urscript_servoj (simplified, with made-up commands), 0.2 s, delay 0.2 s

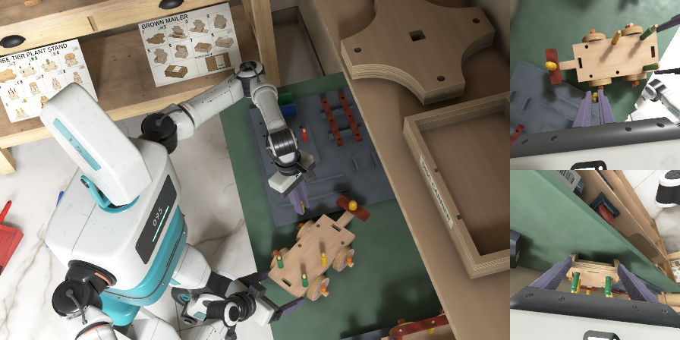R joints 87 41 -110 123 -132 32 -142, 420 22 61, 31 65 -70, -91 42 0, 110. L joints 77 61 -69 121 -95 94 33, 422 241 130, 15 -8 -99, -42 -91 1, 15. Torso joints 287. Base. Camera 735 -601 1587, -27 52 -81, 95 30 -12
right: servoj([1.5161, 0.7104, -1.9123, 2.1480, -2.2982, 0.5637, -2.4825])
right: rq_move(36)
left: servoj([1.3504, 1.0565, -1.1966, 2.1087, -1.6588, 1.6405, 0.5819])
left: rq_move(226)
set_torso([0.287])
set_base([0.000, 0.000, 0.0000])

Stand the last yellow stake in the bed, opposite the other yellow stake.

right: servoj([1.5077, 0.7100, -1.9112, 2.1462, -2.3096, 0.5636, -2.4784])
right: rq_move(56)
left: servoj([1.3870, 0.8000, -1.2446, 2.0412, -1.7112, 1.6732, 0.7597])
left: rq_move(242)
set_torso([0.290])
